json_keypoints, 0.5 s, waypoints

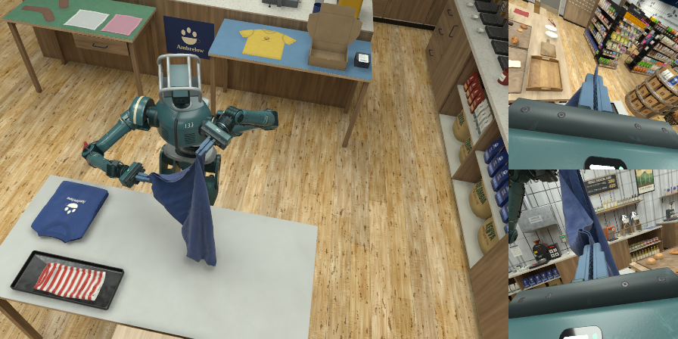R 505 3 1307, 27 93 27, 96 -26 -7, 3. L 545 244 1572, 89 -41 -21, -36 -90 23, 3. Base. Camera 1492 545 2618, -66 -7 -75, -18 98 7
{"right": {"points": [473.5, -108.5, 1275.3, 494.2, 5.6, 1308.2, 516.5, -0.3, 1306.7]}, "left": {"points": [438.3, 292.6, 1597.3, 540.8, 233.4, 1574.6, 549.0, 254.0, 1569.4]}, "base": [0.0, 0.0, 0.000]}

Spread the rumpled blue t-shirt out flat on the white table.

{"right": {"points": [463.1, -166.4, 1357.2, 492.5, -50.3, 1371.8, 516.2, -58.8, 1370.1]}, "left": {"points": [426.1, 290.2, 1595.6, 530.7, 238.2, 1566.3, 537.1, 256.8, 1562.8]}, "base": [0.0, 0.1, 0.000]}
